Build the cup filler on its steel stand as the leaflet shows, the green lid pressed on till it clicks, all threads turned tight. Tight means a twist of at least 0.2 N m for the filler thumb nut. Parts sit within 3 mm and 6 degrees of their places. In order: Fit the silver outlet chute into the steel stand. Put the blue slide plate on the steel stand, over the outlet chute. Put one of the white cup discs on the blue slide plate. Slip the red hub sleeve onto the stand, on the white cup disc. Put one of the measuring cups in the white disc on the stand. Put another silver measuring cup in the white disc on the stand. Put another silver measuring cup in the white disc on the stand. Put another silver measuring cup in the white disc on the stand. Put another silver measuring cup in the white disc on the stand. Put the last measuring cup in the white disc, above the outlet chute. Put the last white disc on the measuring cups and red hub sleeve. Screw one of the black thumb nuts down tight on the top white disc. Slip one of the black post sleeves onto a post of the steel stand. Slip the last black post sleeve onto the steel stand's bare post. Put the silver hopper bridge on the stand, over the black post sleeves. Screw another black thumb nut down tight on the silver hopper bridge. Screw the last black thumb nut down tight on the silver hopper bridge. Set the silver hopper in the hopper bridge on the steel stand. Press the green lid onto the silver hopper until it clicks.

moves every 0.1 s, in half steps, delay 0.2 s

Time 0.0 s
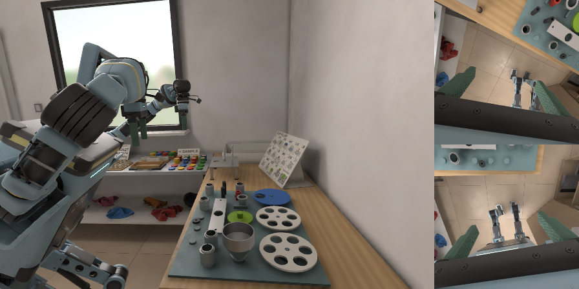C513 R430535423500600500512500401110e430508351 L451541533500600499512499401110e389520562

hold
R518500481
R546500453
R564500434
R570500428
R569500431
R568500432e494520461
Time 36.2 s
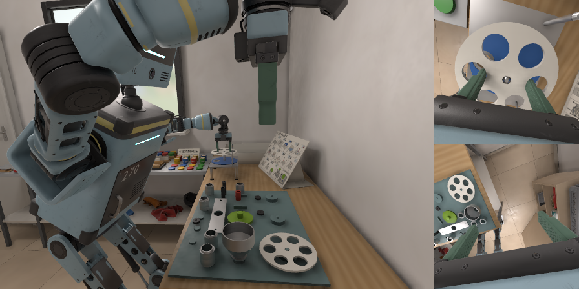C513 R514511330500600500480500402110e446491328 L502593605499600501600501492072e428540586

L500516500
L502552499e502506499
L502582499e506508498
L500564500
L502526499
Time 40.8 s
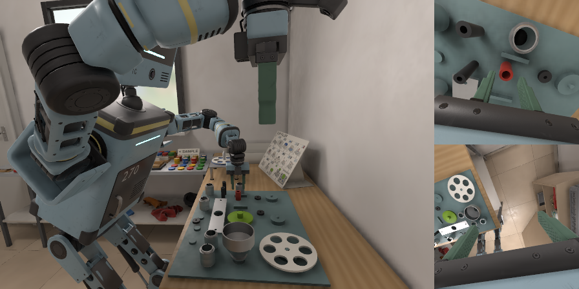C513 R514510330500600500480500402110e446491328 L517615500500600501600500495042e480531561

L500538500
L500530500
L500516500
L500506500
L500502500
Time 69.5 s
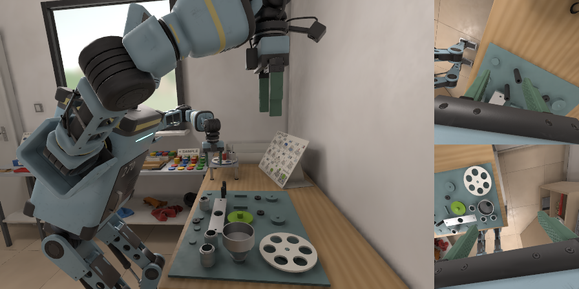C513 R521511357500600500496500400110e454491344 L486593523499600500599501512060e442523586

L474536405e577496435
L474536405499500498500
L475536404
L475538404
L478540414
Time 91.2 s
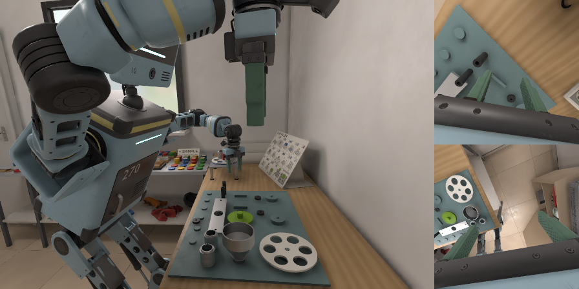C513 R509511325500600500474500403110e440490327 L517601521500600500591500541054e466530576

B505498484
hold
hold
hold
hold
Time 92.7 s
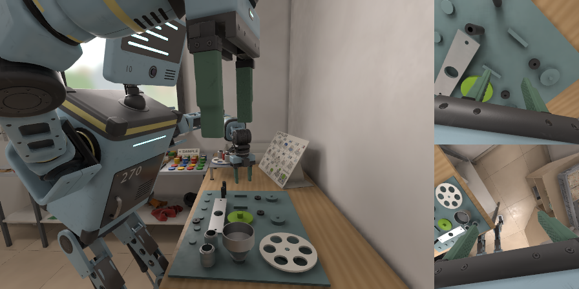C513 R499511310500600500464500407110e431490320 L521602487501600500595499531057e492528558

L454510411499502503503
L455508410
L455508410
L455508412e542494403
L456508411
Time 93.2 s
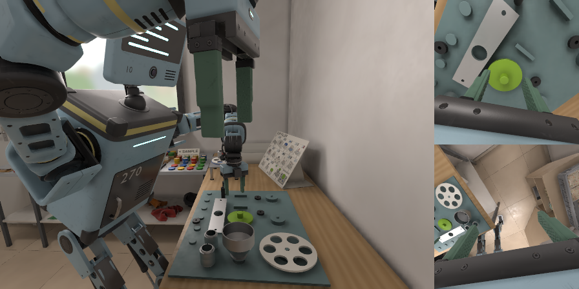C513 R499510310500600500464500407110e432491320 L510604464500600500595500530060e508524537

L456510411
L454510411
L455508410e515506395
L455508410500502500500e508504395
L456510411e500510397
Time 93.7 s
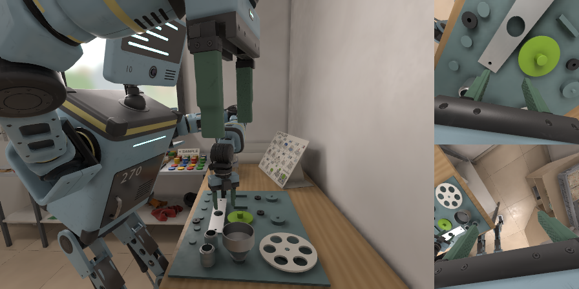C513 R500511310500600500464500407110e431490320 L497607437499600500595500530060e518525509

L456512414e493516402
L463520429e491520420
L474524445e491520442
L486514471e494512468
L496504491
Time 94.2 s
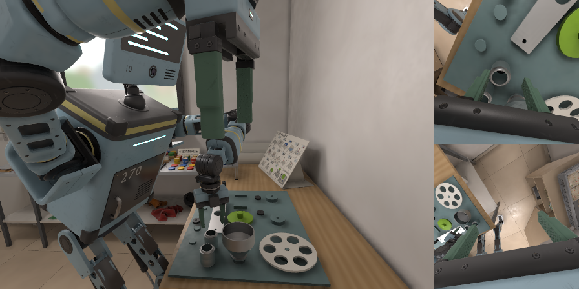C513 R499511310500600500464500407110e431490320 L486611415499600501596500529060e518528481

hold
hold
hold
hold
L498500501
hold
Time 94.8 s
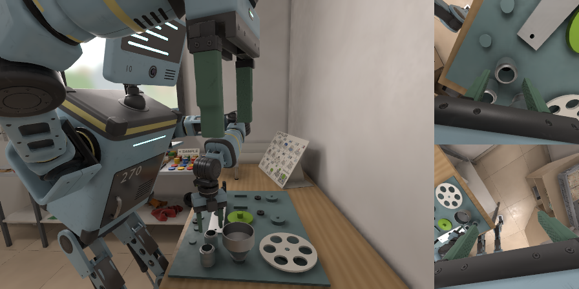C513 R499511310500600500464500407110e431490320 L485612412499600500596501529060e517530477

hold
hold
L500512500498502501500
L500524500
L501538502
L500542500
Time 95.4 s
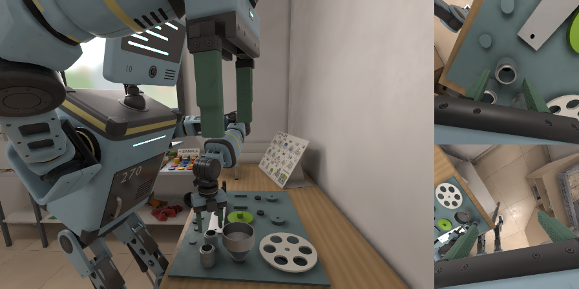C513 R499510310500600500464500407110e431490320 L485613412499600500596501528060e517530477

L500532500
L500516500
L500506500
hold
hold
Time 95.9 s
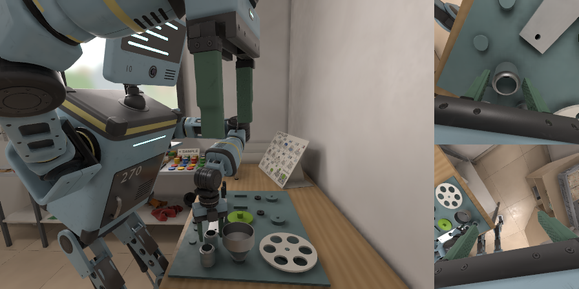C513 R499511310500600500464500407110e431490320 L485621413499600500596501528060e517536476

L500500500500500500475
hold
hold
hold
hold
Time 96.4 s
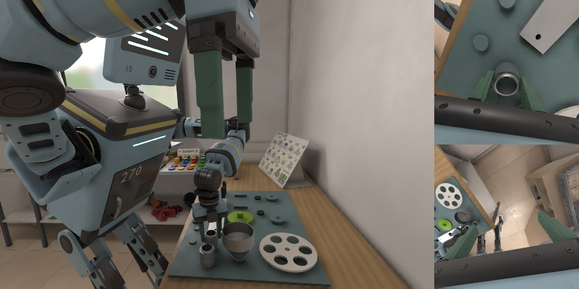C513 R499511310500600500464500407110e431490320 L485622413499600500596501528046e517536476

hold
L500480500
L502460506
L514448532500498500500e508458538
L524446558500496500500
L533450579500494500500
L535456590500492500500
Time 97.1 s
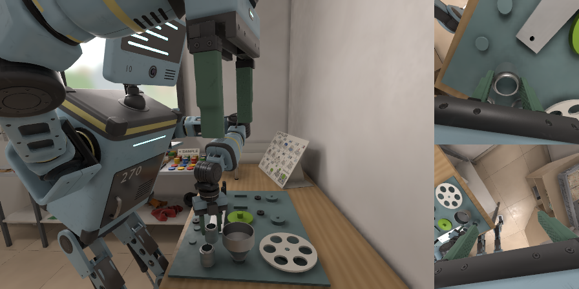C513 R499511310500600500464500407110e431490320 L486615415499600500596501529046e518531480

L536460591502492499500
L534462592502494499500e488468606
L531466592501494502500
L532466594501492502500
L532472596503492501500
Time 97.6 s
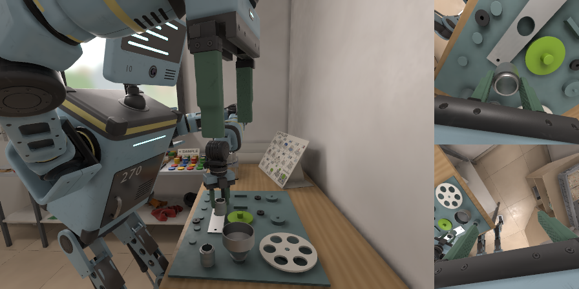C513 R500511310500600500464500407110e431490319 L494604437500600499594501534046e518522509

L530474597502492499500
Re501500502 L528476598500492500500e442502612
L527478597500492500500e434506608
L526478598502492499500
L524476599502492499500
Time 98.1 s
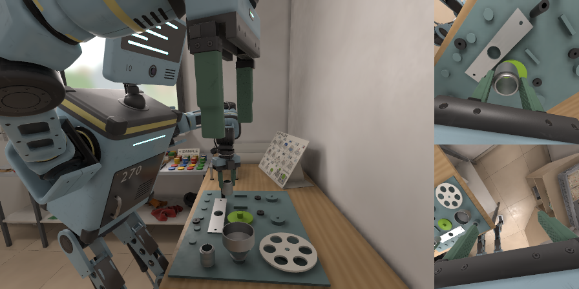C513 R500511310500600500464500407110e431490319 L503595466499600499591501542046e506521541

L521476601501492502500
L521474601501492502500
L518474601502490499500
L518474601502490499500
L516474602503490501500e416546540
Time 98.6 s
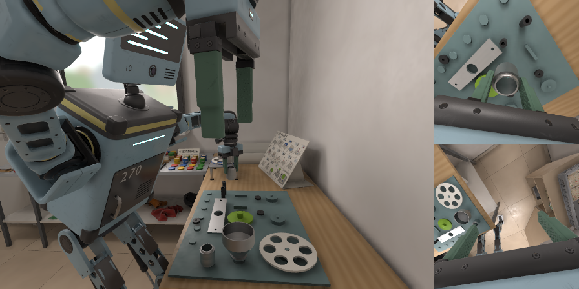C513 R499511310500600500464500407110e431490319 L508589493499600499588501548046e483528566

L512474602503490501500e424550530
L509474602500492500500e429540523
L506472601500492500500e432522520
L502472602503490501500e437508517
L500472603503488501500e439502513
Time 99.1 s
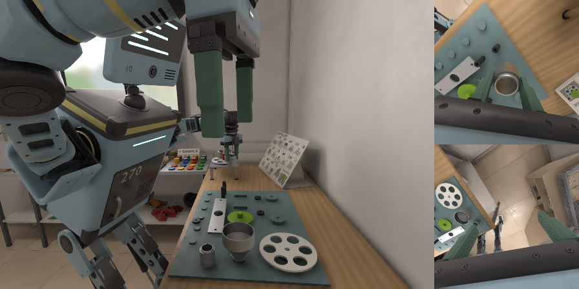C513 R499510310501600500464500407110e431490320 L511582521499600499583501556046e460540576

L497470602502490499500e443486511
L492472601502490499500e443474511
Re501502502 L486472600501490502500e445468507
L486468600500488500500e446458504
L481472599500488500500e446456502
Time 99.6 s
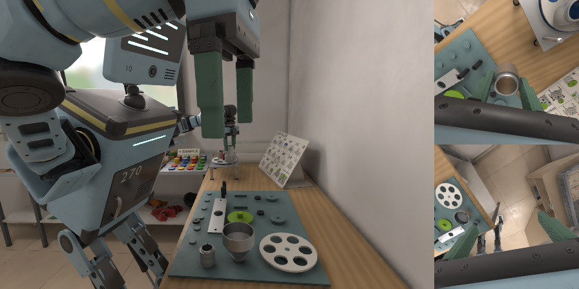C513 R499511310500600500464500407110e431490319 L509574549499600500577501564046e442539579

L475476597502490499500e448448498
L471498595502490499500e446448494
L469522592502488499500e455468493
L468544583500490500500
L469562573500492500500
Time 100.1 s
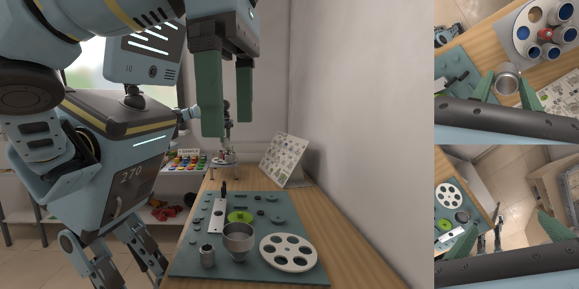C513 R499511310500600500464500407110e431490320 L503569576499600500570501571046e428527579

L476578554500492500500
L482588535e487514499
L490586518503498501500e496520501
L497570507e501518502
L500538500
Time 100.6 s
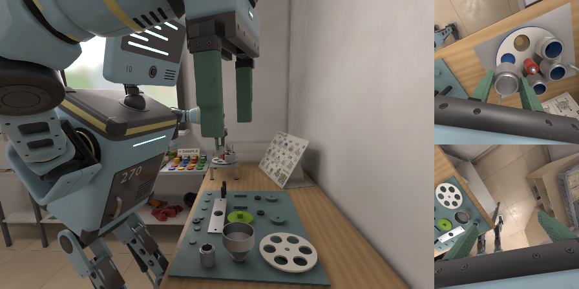C513 R499510310500600500464500407110e431490320 L496584592499600500565501576046e420527578

L499512498
L499500498
hold
hold
hold
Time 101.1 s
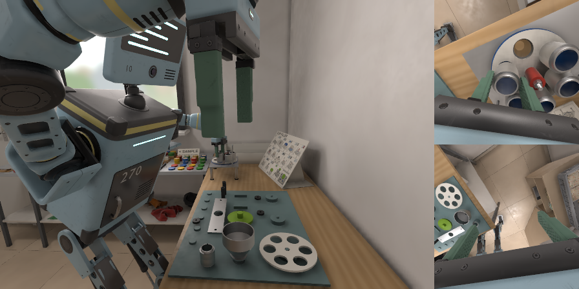C513 R499511310500600500464500407110e431490320 L495597594499600501565500576046e421530578

L498502501499500498500
L497504499
L497504499
L500504500
L500504500
L500506500
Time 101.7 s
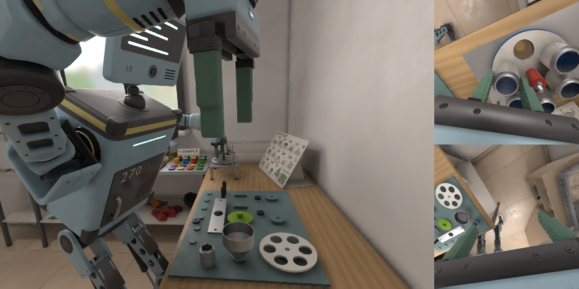C513 R499511310500600500464500407110e431490320 L494598594499600500565500576046e420530578

L500508500
L500510500
hold
L500502500
hold
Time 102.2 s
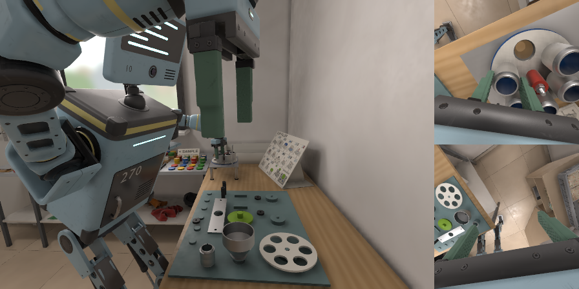C513 R499511310500600500464500407110e431490320 L494599594500600500565500576046e421530578

hold
L500504500500500500510
L500504500500500500508
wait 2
L500482500
L500452500
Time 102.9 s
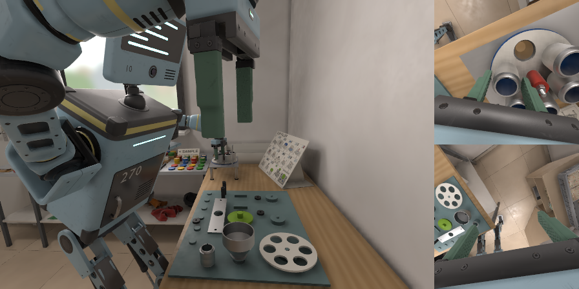C513 R499511310500600500464500407110e431490320 L494600594499600501565500576054e421530578

L501426490e492490498
L505414471e496486498
L510422446e502486499
L513444417e510490501
L518468400e518494502
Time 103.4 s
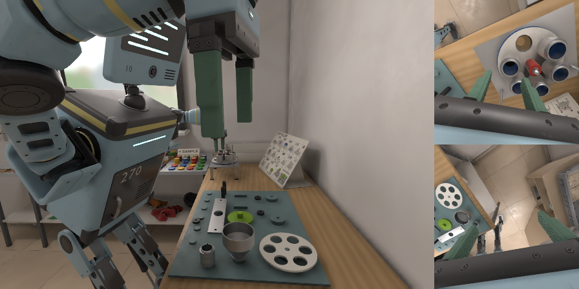C513 R499511310500600500464500407110e431490320 L495584590500600501564500576054e419527578

L518488393e527498504
L514502393e534504504
L511512392498498501500
L509520394498498501503
L508522392
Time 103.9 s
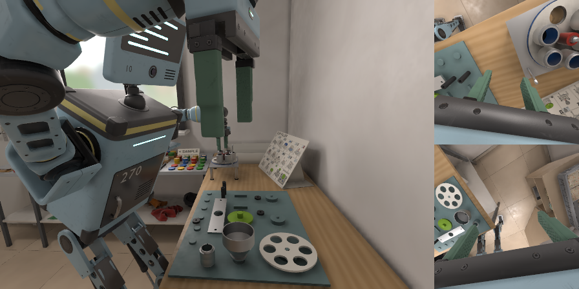C513 R499511310500600500464500407110e431490320 L500578562500600501564500577054e424526579

L507522393e563512502
L504520392
L504520392
L499522393
L498520391500498500503
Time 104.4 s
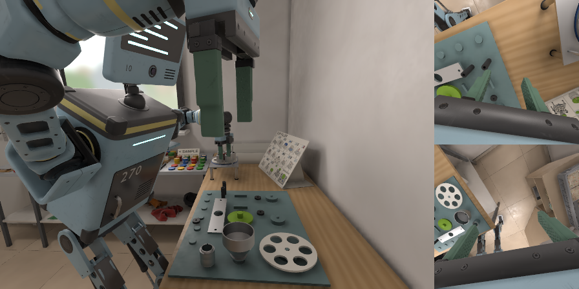C513 R499510310500600500464500407110e431490320 L502584532499600500564500577057e440527580

L497520392
L495520393
L495520393
L492520393
L489518392
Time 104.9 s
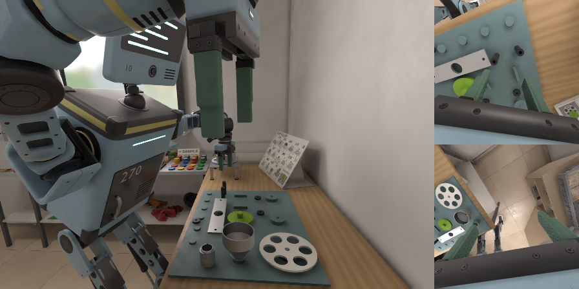C513 R499511310500600500464500407110e431490320 L502590503499600501563500577060e468532574

L489518392e605532415
L488520393e597528403
L487518392e589530394
L483518394e575530389
L482520392499498498500e564528386
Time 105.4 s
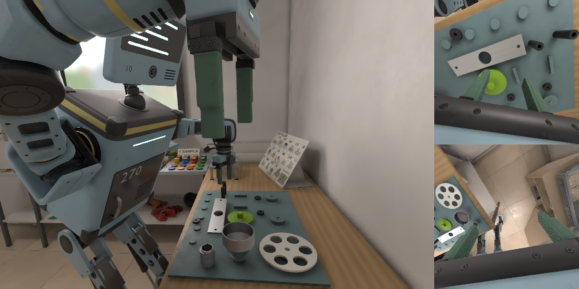C513 R500511310500600500464500407110e431490320 L500595473499600500563500578060e497541553

L481518393e552526382
L479518394e541524383
L479518394
L479518394
L474518395
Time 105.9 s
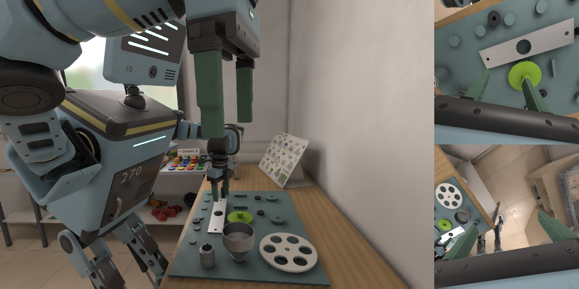C513 R499511310500600500464500407110e431490320 L495601443499600500562500578060e515549521

L474518395
L474518395
L473518396
L471520397e478506397
L472524406
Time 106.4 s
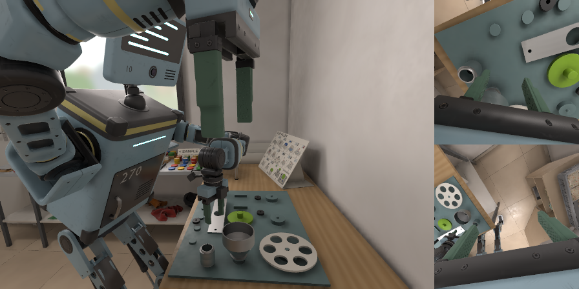C513 R499511310500600500464500407110e431490320 L488606414499600500562500578060e517554489

L479528423
L487524451
L496512479
hold
hold
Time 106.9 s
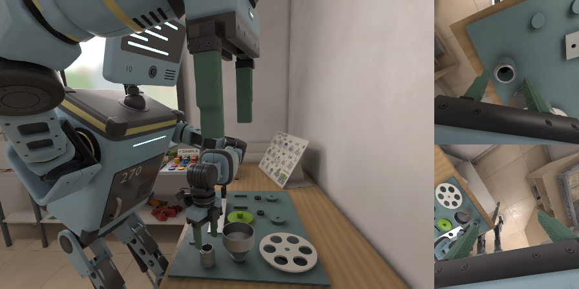C513 R499511310500600500464500407110e431490320 L483612395499600501562500578060e510557466

hold
L500512500498498501500
L500526500
L501538502
L500542500
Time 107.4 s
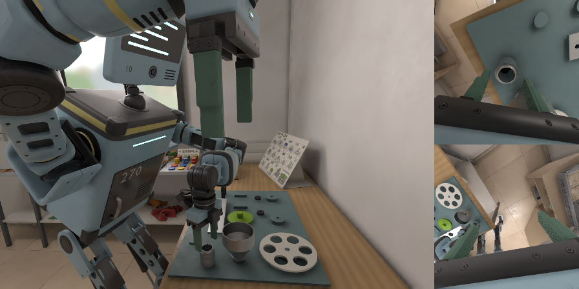C513 R499511310500600500464500407110e431490320 L483614394499600499562501579060e510558466

L500532500
L500516500
L500508500
hold
L500500500
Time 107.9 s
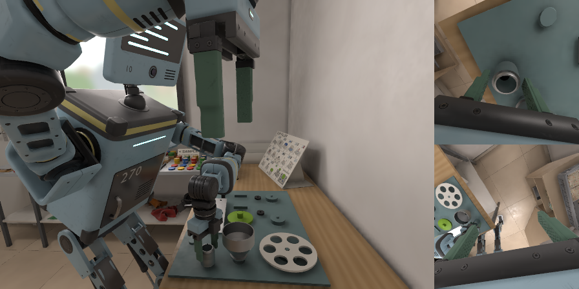C513 R499511310500600500464500407110e431490320 L483622394499600499562501579060e509562467

L500498500500500500475
hold
L500500500
hold
hold
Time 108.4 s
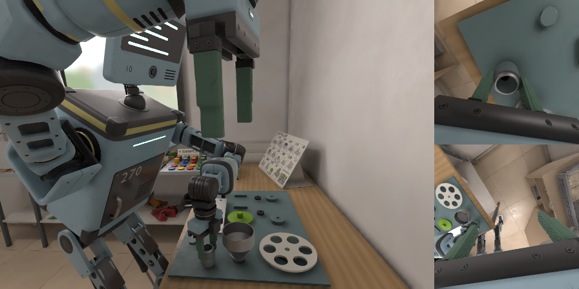C513 R499511310500600500464500407110e431490320 L483622394499600499562501579045e509562467

hold
L498480501
L499454503
L504428514
L510412529502502499500
L518416553502506499500
L525430575500508500500
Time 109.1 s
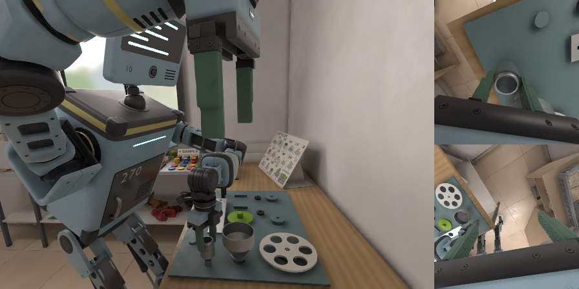C513 R499511310500600500464500407110e431490320 L483613395499600499562501579045e511558468

L532446589501510502500
L533458595501510502500
L531464599503510501500
L531468602502512499500
L532474603500512500500e502476616
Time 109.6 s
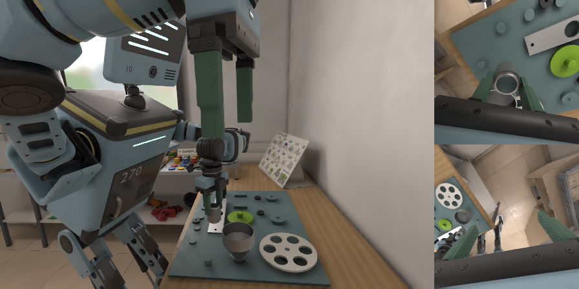C513 R500511310500600500464500407110e431490320 L490595415499600499567501574045e518549487

L530480605501512502500
L528484606501512502500
L527488607502512499500
L524488606502512499500
L522488607501512502500
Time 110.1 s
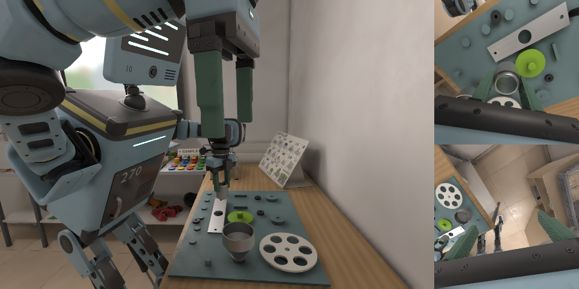C513 R499511310500600500464500407110e431490320 L497589441499600499574501567045e516544518

L521488606501512502500
L521486606500512500500
L519486607500512500500
L517486606500512500500
L513486608503512501500
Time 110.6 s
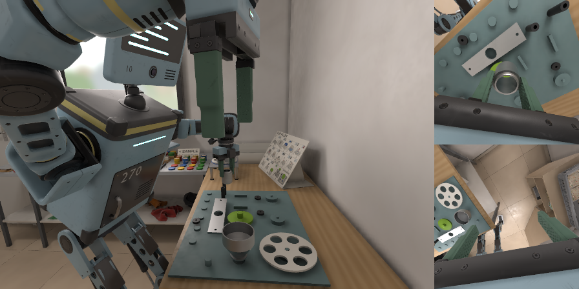C513 R500511310500600500464500407110e431490320 L503585473499600500582501557045e500540549

L512486607503514501500
L509486606500514500500
L508486607500514500500
L506486608500514500500e398476541
L505486607500514500500e404482529
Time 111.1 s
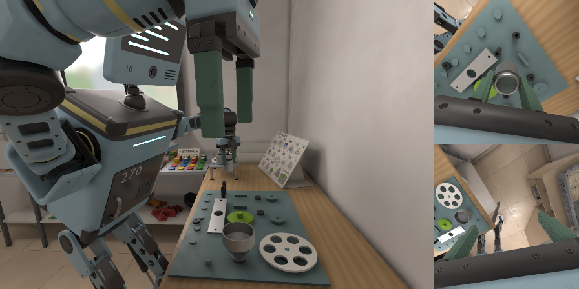C513 R500511310500600500464500407110e431490320 L506581503499600500589501546045e473533571

L502486606500514500500e408490524
L499484608500514500500
L496484608500514500500
L492486608503514501500
L491484606502516499500
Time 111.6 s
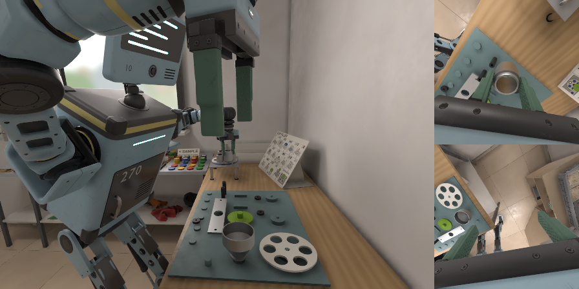C513 R499510310501600500464500407110e431489320 L507577532499600499594501534045e446528579

L488484606500516500500e444498498
L485484608500516500500e450500497
L483484606502516499500e457500497
L478484605502516499500e462498496
L475488605501516502500e469500496
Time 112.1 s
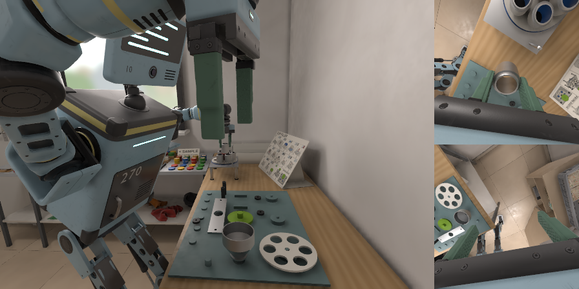C513 R499511310500600500464500407110e431490320 L503573562499600500598501521045e429526579

L471492602501516502500e473500496
L468502602502516499500e473500496
L467522596502514499500e476506496
L468546586500514500500
L475572564500512500500
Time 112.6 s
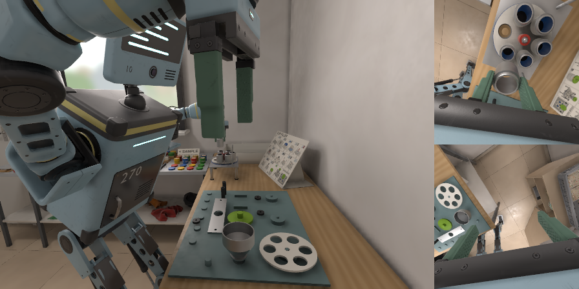C513 R500511310500600500464500407110e431490320 L495571591499600500600501506045e420526578

L482590543e493522500
L490588521502504499500e496526501
L495574508e504520502
L499542503e500510500
L502512499
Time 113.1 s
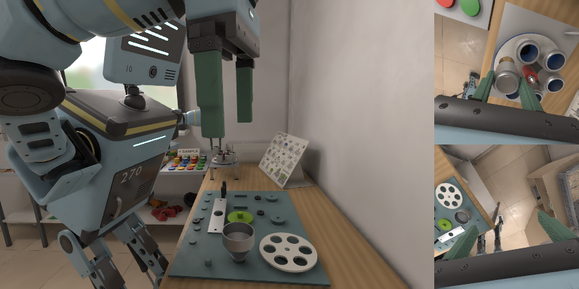C513 R499511310500600500464500407110e431490320 L488588606499600500600501498045e417531578

hold
hold
hold
hold
L499506498
L499512498
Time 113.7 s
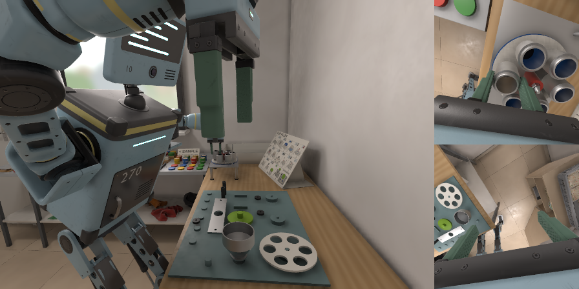C513 R499511310500600500464500407110e431490320 L488596606499600501600501497045e417532578

L500510500
L500508500
L500510500
L500510500
hold
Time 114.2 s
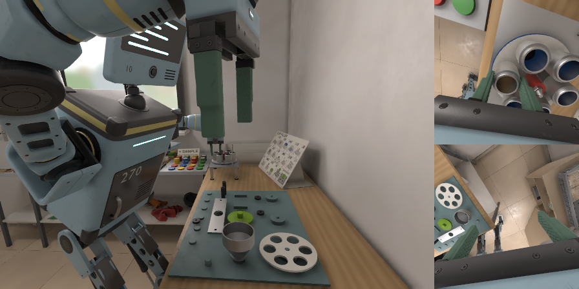C513 R499511310500600500464500407110e431490320 L488598606499600501600501497045e418533578

hold
L500504500500500500510
L500504500500500500509
hold
hold
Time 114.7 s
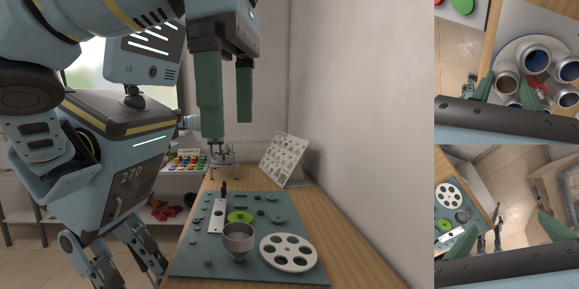C513 R499511310500600500464500407110e431490320 L488599606499600501600501497053e418533578

L499484498
L499454498
L501430490e494486499
L506416472e497486499
L514420448e499480498
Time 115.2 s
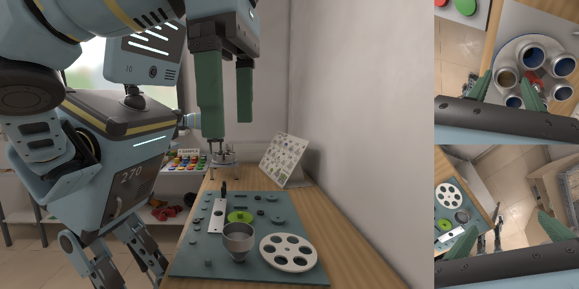C513 R499510310500600500464500407110e431490320 L488593606499600501600501497054e417531578

L518436426e504482499
L523452411499502503503e508492502
L525466403
L528480400500502500503
L527486399
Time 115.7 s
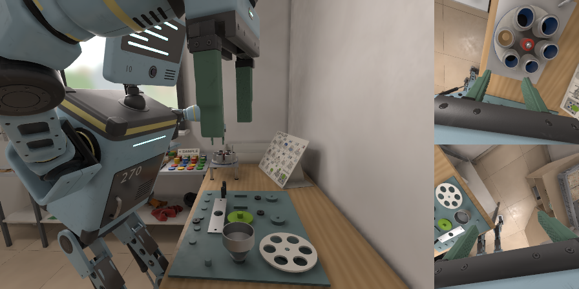C513 R499510310500600500464500407110e431490320 L493575588499600501600501496057e417527577

L527496399498502501505e538504506
L525512400e545508507
L528522400499500498504e551506505
L527526399e555504504
L525526400498502501504e566504502
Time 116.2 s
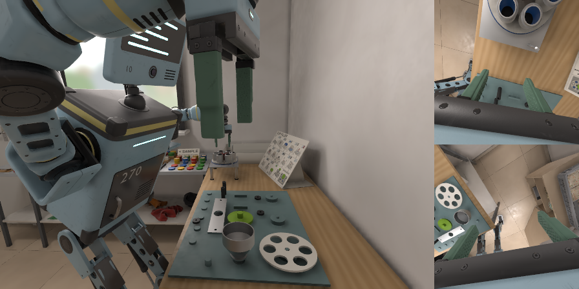C513 R499511310500600500464500407110e431490320 L501575560499600501600501495069e426527579

L526524402e574506500
L528524400500502500504e585512495
L528524400
L528524400499502498505
L526524402
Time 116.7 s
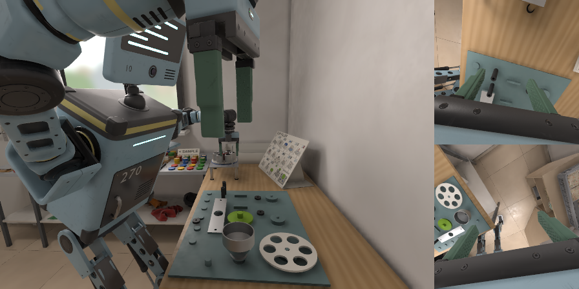C513 R499510310500600500464500407110e431490320 L508581536499600501600501494077e446529579

L525522400499502498504
L527524399
L528524400500500500504
L528524400
L526524402500502500504
